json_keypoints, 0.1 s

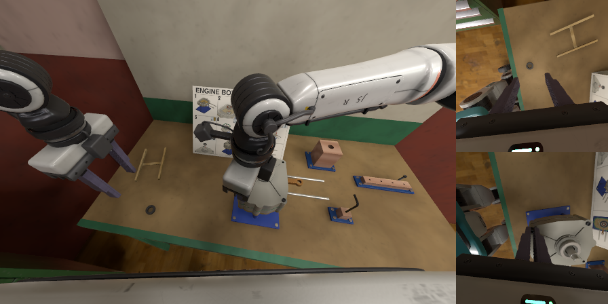R 309 -45 179, -1 0 -100, 89 -45 0, 7. L 345 270 196, 0 0 -100, 98 -17 0, 62. Base. Camera 146 -2 550, 63 -1 -77, -2 -100 0
{"right": {"points": [309.5, -44.3, 299.3, 296.6, -38.7, 179.3, 321.0, -51.1, 179.3]}, "left": {"points": [345.5, 270.6, 315.7, 385.5, 263.4, 195.6, 305.0, 277.6, 195.8]}, "base": [0.0, 0.0, 0.000]}

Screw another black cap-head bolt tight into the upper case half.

{"right": {"points": [308.7, -44.6, 299.3, 303.1, -36.8, 179.3, 314.6, -53.2, 179.4]}, "left": {"points": [345.6, 270.8, 315.8, 385.6, 263.6, 195.8, 305.1, 277.8, 195.9]}, "base": [0.1, -0.1, 0.000]}
